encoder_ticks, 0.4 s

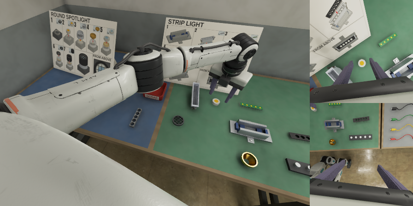R joints 112 81 -84 109 -76 115 -149, 351 -420 256, 0 0 -100, 0 -100 0, 128. L joints 80 -8 -78 35 67 -77 28, 645 -26 49, 23 -6 -97, -25 -97 0, 64. Torso joints 331. Base. Head 28 50. Camera 138 36 495, 57 30 -77, 47 -88 0
3325,2972,1096,3293,1179,3359,358,128,2961,1952,1161,2444,2808,1168,2371,64,331,0,0,2048,2366,2617

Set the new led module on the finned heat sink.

3324,2972,1096,3293,1179,3359,359,128,2934,1942,1157,2421,2795,1197,2363,57,331,0,0,2048,2365,2617
